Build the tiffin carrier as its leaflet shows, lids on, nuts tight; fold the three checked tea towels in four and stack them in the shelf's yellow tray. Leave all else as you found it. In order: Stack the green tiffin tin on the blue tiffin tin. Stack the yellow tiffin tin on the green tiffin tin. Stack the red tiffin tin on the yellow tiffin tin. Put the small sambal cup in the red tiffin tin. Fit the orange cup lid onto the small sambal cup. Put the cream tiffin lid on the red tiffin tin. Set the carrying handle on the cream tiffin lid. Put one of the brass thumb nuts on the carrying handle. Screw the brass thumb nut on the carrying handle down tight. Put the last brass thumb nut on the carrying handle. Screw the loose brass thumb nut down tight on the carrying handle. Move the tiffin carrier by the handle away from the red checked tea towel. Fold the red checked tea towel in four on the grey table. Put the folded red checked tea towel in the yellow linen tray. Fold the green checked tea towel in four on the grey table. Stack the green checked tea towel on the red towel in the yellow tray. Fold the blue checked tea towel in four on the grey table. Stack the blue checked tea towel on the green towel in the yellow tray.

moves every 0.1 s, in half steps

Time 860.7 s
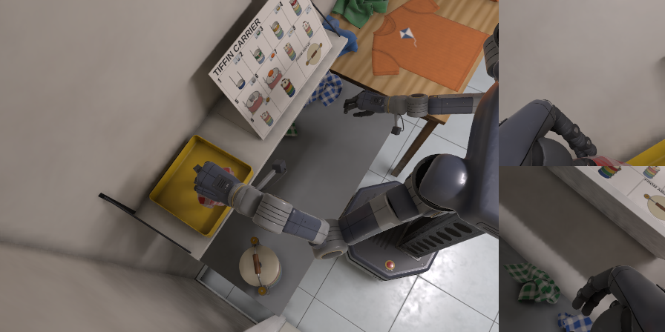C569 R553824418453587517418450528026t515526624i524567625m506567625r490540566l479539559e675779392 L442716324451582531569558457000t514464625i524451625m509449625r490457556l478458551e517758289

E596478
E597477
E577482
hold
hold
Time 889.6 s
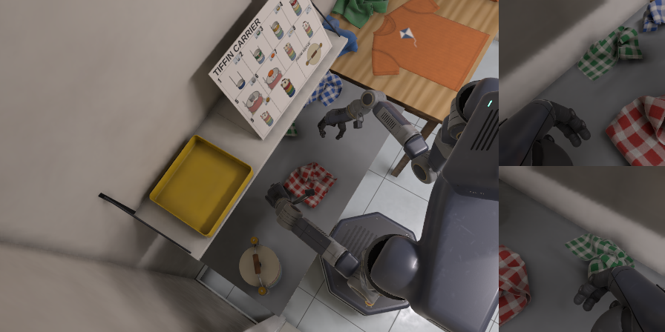C569 R534845405489594468405500533040t515519624i524574625m506575625r490540566l479539559e604791349 L486848345516598512559500419035t515478625i524428625m506428625r490460566l478461560e547791262

hold
hold
hold
R499498496500504500500 L502498499
R497498492500510500500 L501496497
R496500486500516500500 L501492494
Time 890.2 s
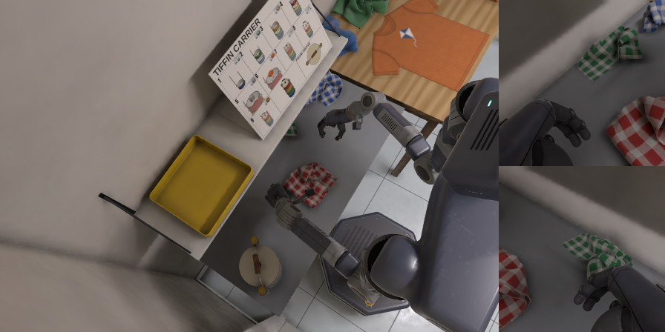C569 R534845404487594468407500538040t515519624i524574625m506575625r490540566l479539559e606791349 L486847345516598512559500419035t515478625i524428625m506428625r490460566l478461560e547791262

R493500483500520500500 L501492494
R492498481500524500500 L502492496
R491498482501524502500 L501490494501502502500
R491500482501524502500 L501488494
R492500481500524500500 L501488494
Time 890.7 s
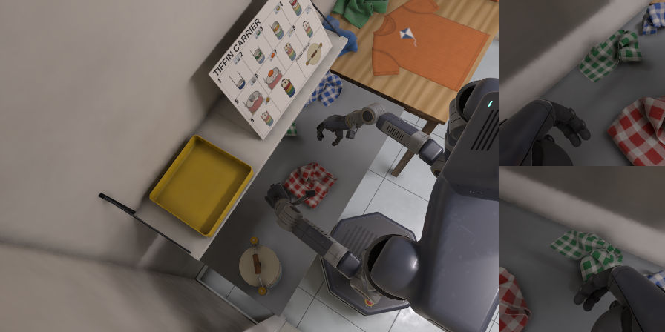C569 R531846400481594472417500555040t515519624i524574625m506575625r490540566l479539559e618789348 L486845344516598513558501418035t515478625i524428625m506428625r490460566l478461560e548791262

R492498481500524500500 L500488493
R491498482500524500500 L502488492502502499500
R491498482500524500500 L502486492503502501500
R492500481500524500500i500501500 L500486493
R492500481500524500500 L500486493
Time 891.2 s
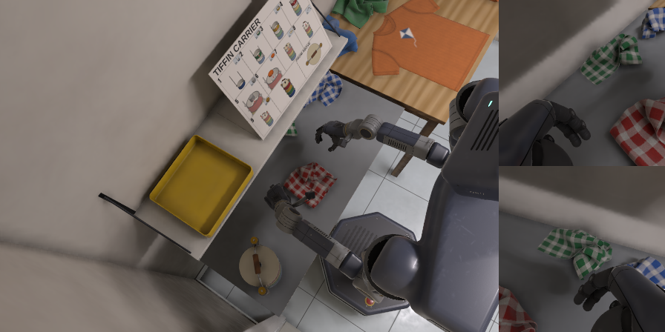C569 R528846395475594477433500574041t515519624i524575625m506575625r490540566l479539559e625788347 L486841342516598514557502418035t515478625i524428625m506428625r490460566l478461560e550790263

R490498481498524501500 L500486493501502502500
R491498482498524501500 L500486493
R492500481500524500500 L502486492
R492500481500524500500 L502484492
R491498482500524500500t500499500 L500486493502502499500
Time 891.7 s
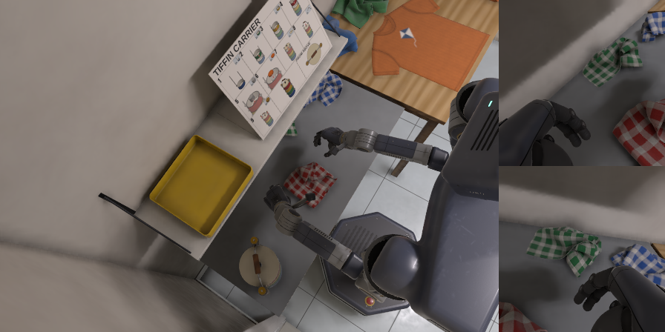C569 R525846390471594483451500587041t515519624i524575625m506575625r490540566l479539559e626788347 L486838340515598514556503417035t515478625i524428625m506428625r490460566l478461560e552790263

R491498482500526500500 L500486493503502501500
R491500482500526500500m500501500 L500486493
R491500482500524500500 L502486492
R491498482500524500500 L502486492500502500500
R491500482500524500500 L500486493
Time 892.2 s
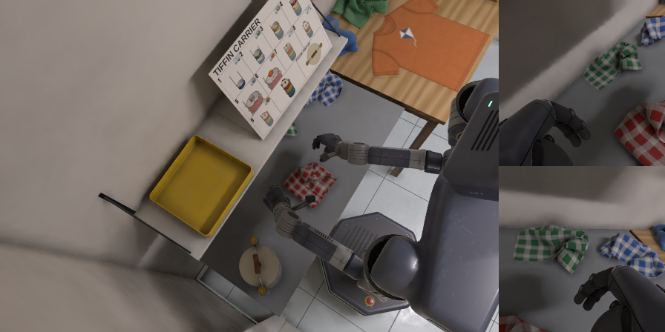C569 R522845386468594490471500596042t515518624i524575625m506575626r490540566l479539559e623788348 L485834339515598515555504417035t515478625i524428625m506428625r490460566l478461560e553790263

R490500481500524500500 L500486493501502502500
R490500481500524500500 L500486493
R491502482498524501500 L502486492
R489504483498524501500 L503486493
R489506483500524500500 L503486493503502501500
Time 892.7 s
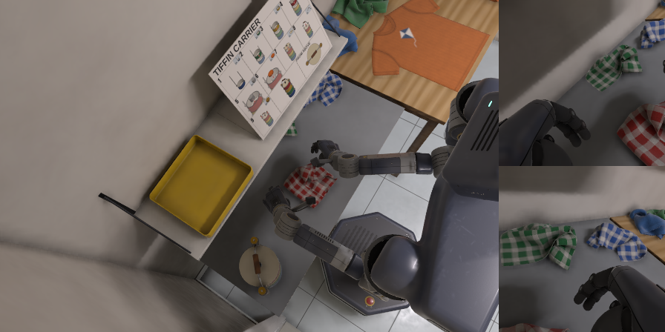C569 R518846382466594498496500600042t515518624i524575625m506576626r490540566l479539559e616790351 L485830337515598516554505416035t515478625i524428625m506428625r490460566l478461560e554790264

R489508483500524500500 L500486493
R489508483500522500500 L500486493
R487508484500522500500 L500484493
R487508484500524500500 L502484492500502500500
R487510484500524500500 L502486492501502502500
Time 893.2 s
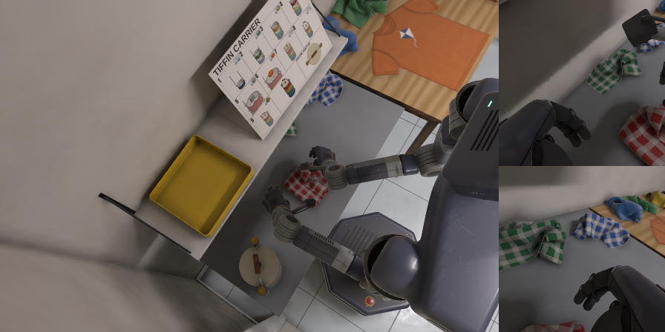C569 R514849378466594506518500598042t515518624i524575625m506576626r490540566l479539559e606791354 L485826335515598516553506415035t515478625i524428625m506428625r490460566l478461560e555790264

R487510484500524500500 L501486494
R487508484500524500500 L501486494
R487508484500524500500 L502486492500502500500
R488512486500522500500 L502486492
R489516488500520500500 L501486494
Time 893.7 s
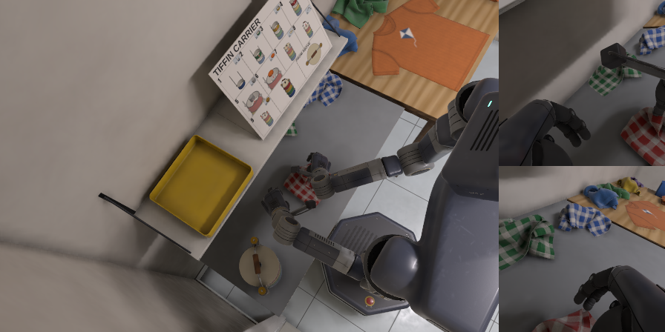C569 R511852375468594514538499593042t515518624i524575625m506576626r490540566l479539559e592789355 L485823333514598517552507415035t515478625i524428625m506428625r490460566l478461560e555790264

R494522492497514499500 L501488494503502501500
R498526494497506499500 L501490494
R501526497500502500500 L502490496
R502522499 L504490495i500501500
R503522501 L502492496
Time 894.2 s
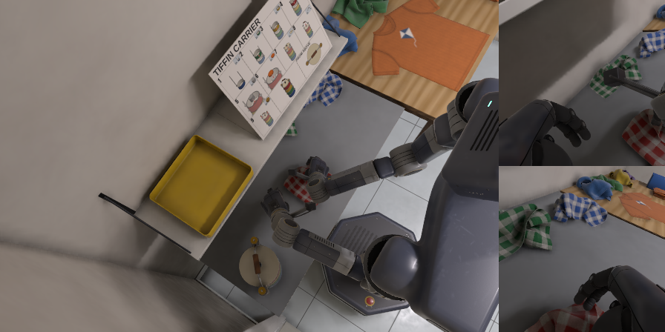C569 R510859373469594515544500590042t515518624i524575625m506576626r490540566l479539559e586788355 L485820332514597518552508415035t515478625i524428625m506428625r490460566l478461560e555790264

R503522501 L503494498
R502520499 L502494499
R502518499 L501494497t500499500
R502510499
hold
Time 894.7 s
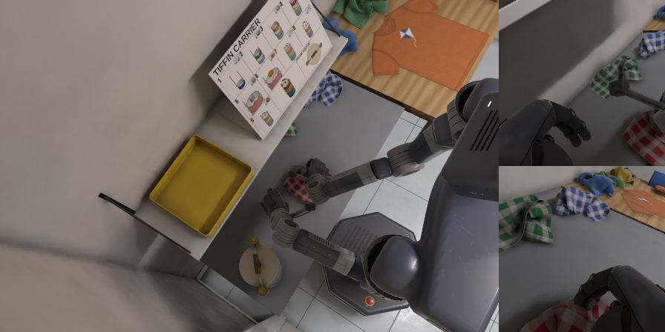C569 R510864373469594515544500590042t515518624i524575625m506576626r490540566l479539559e584788354 L484819331514597518552508415034t515478625i524429625m506428625r490460566l478461560e555790264

hold
R503500501
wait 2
Rt500504500i500496500m500495500
Ri500495500
Rt500504500i500495500m500494500
Rt500504500i500495500m500494500
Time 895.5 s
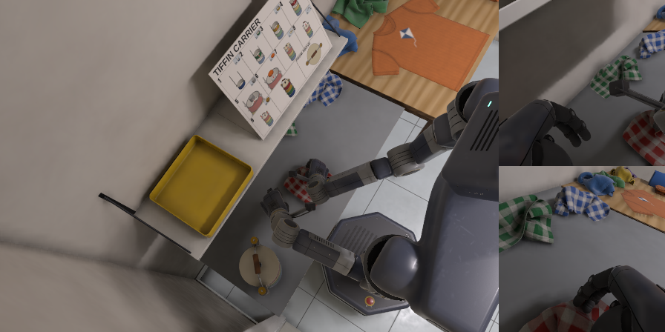C569 R510864373469594515544500590034t515522624i524571625m506571626r490540566l479539559e584788354 L484819331514597518552508415034t515477625i524429625m506428625r490460566l478461560e555790264

Ri500495500m500494500
Rt500503500i500495500m500494500
Rt500504500i500495500m500494500
Ri500495500m500494500
Rt500504500i500495500m500494500
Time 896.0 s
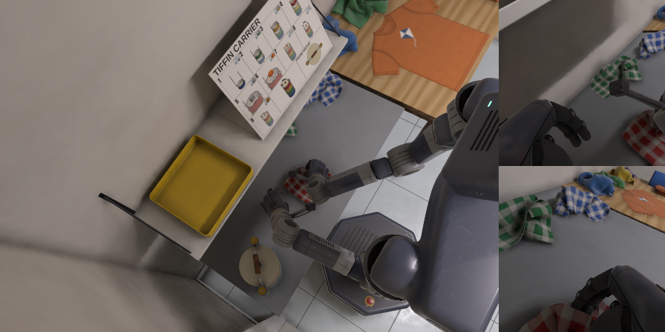C569 R510864373469594515544500590021t515527624i524563625m506561626r490540566l479539559e584788354 L484819331514597518552508415034t515477625i524429625m506428625r490460566l478461560e555790264

Rt500504500i500495500m500494500
Rt500504500i500495500m500494500
Rt500504500i500494500m500494499
Rt500505500i500494500m500494499
Ri500494500m500494500
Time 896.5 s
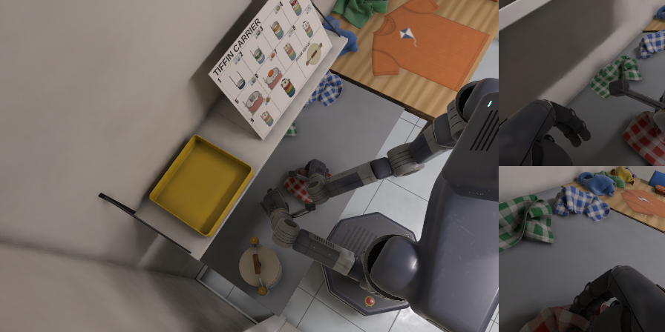C569 R510864373469594515544500590008t515532624i524555626m506553625r490540566l479539559e584788354 L484819331514597518552508415034t515477625i524429625m506428625r490460566l478461560e555790264

Rt500505500i500494500m500495500
Rt500507500i500493499m500495500
Rt500508499
Rt500512497i498494498m499493497r500500499
Rt501522493i496491496m498489494r500500497l500501498
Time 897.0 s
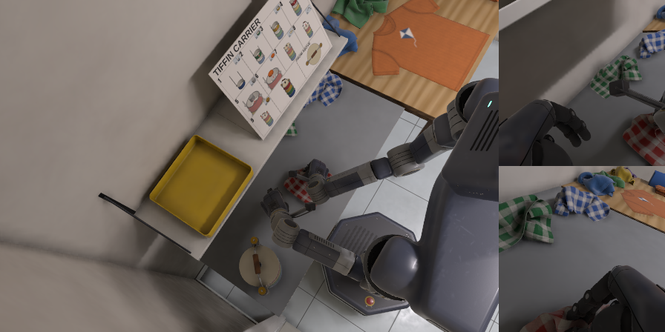C569 R510864373469594515544500590003t515531626i525549625m507550627r490540566l479539559e584788354 L484819331514597518552508415034t515477625i524429625m506428625r490460566l478461560e555790264

Rt502529489i496489495m498486492l501500497
Rr500500497l501501497
Ri497491496r500500497l501501498
R502502499r500500497l501500498
Rr500500497l500500498
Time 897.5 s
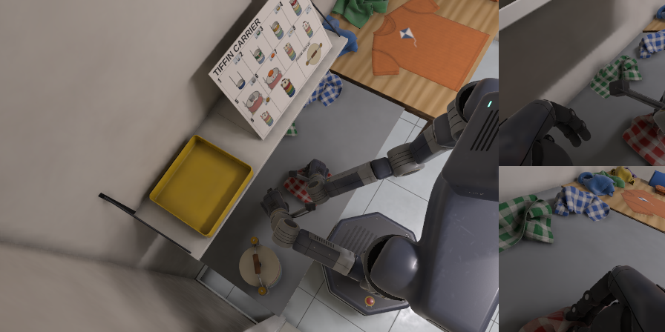C569 R510864373469594515544500590000t515533625i525546624m505549626r490540562l479540556e584788354 L484819331514597518552508415034t515477625i524429625m506428625r490460566l478461560e555790264

Rr500500497l500500498
Rl500500498
Rr500501497l500501498
R501502502l500501498
hold
R502502499i495492496r499501499l500501499
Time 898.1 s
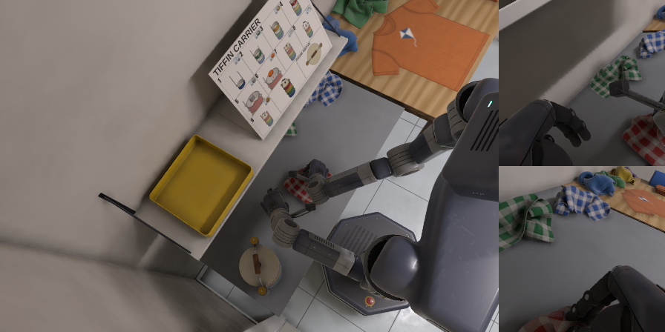C569 R510864373469594515544500590000t515533625i525546624m505549626r490541557l479541552e584788354 L484819331514597518552508415034t515477625i524429625m506428625r490460566l478461560e555790264

hold
Rr500501499
Ri496490496r500502499
R501502502
hold
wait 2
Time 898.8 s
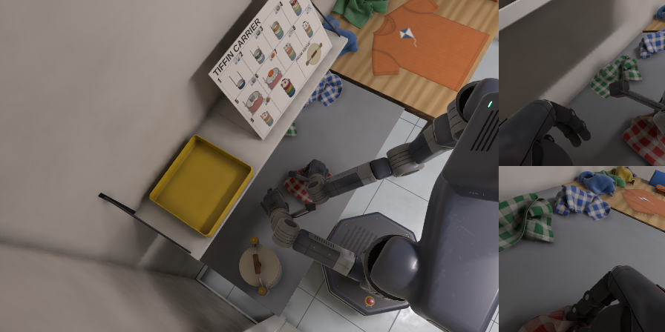C569 R510865373469594515544500590000t515533625i525546624m505549626r490543556l478542551e584787354 L484819331514597518552508415034t515477625i524429625m506428625r490460566l478461560e555790264

R503498501500496500500 L503500501
R502496503500490500500 L502502503
R502494506500484500500 L502502503
R501490509500480500500 L502502503
R503488508500480500500 L502502503500498500500
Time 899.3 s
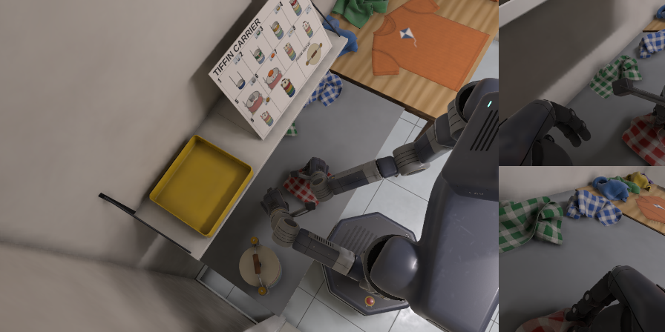C569 R510863375468594511532500595000t515533625i525546624m505549626r490543556l478542551e589789355 L484820332514597518552508415034t515477625i524429625m506428625r490460566l478461560e555790264

R501486509501480502500
R501488509501478502500 L503502501
R503488508500478500500 L501502502497498499500
R502488506500478500500 L502502503
R500488507501478502500 L501502502
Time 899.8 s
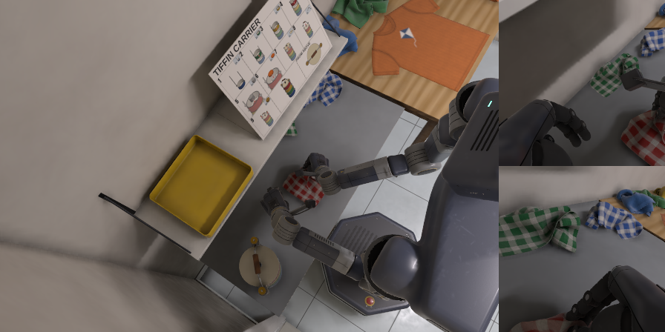C569 R510860377466594504512500599000t515534625i525546624m505549626r490543556l478542551e598790355 L484821333514598517553507415034t515477625i524429625m506428625r490460566l478461560e554790264

R501488509501478502500 L501502502500498500500
R503488508500478500500 L499502503
R503488508500480500500 L502504503
R501488509501480502500 L501504504500498500500
R501490509501478502500 L501506504499498498500
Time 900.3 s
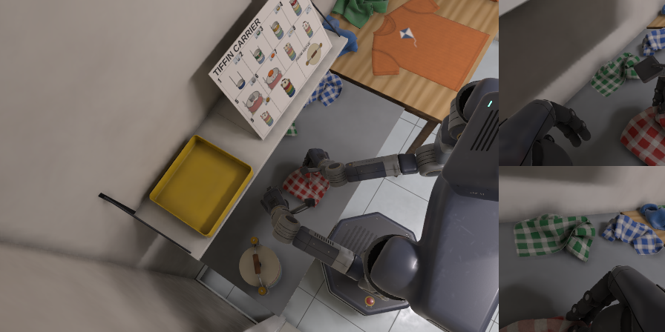C569 R510857379466594497491500600000t515534625i525546624m505548626r490543556l478542551e606791354 L484822334514598517554506416034t515477625i524429625m506428625r490460566l478461560e554790264

R501494509500478500500 L502508506497498499500
R498498508500478500500 L502510511497496499500
R498500508500478500500 L503514512499496498500
R498502508500478500500 L503518512500496500500
R499502510501480502500 L504520514500496500500
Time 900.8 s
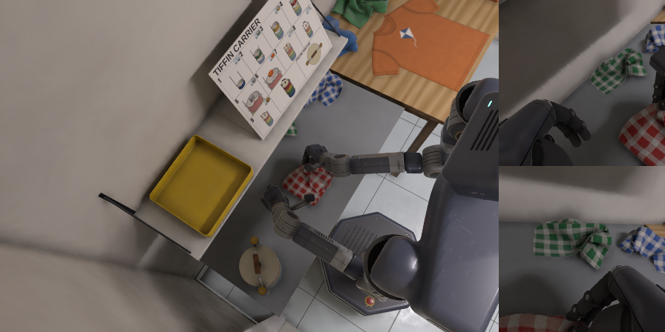C569 R509857381467594490471500596000t515534625i525546624m505548626r490543556l478542551e610790352 L484826337515598516557505418034t515477625i524429625m506428625r490460566l478461560e553790263

R501502509501480502500 L505520518501496497500
R501502509500478500500 L505522518501496497500
R498504508500478500500 L505524518500494500500
R497504509500478500500 L505524518500494500500
R498504508500478500500 L505524518501496497500
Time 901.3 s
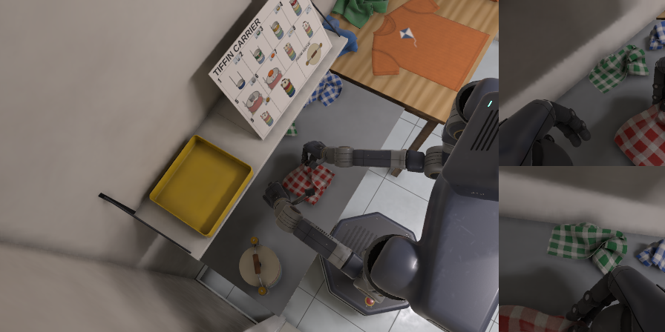C569 R508858384470594484452500587000t515534625i525546624m505548626r490543556l478542551e611790351 L485833343516597516561503421034t515477625i524429625m506428625r490460566l478461560e551790263

R498502508500478500500 L505522518501496497500
R499502510500478500500 L505522518
R498502508500478500500 L505524518500496500500
R499502510500478500500 L505524518500494500500
R498502508500478500500 L505522518501494497500
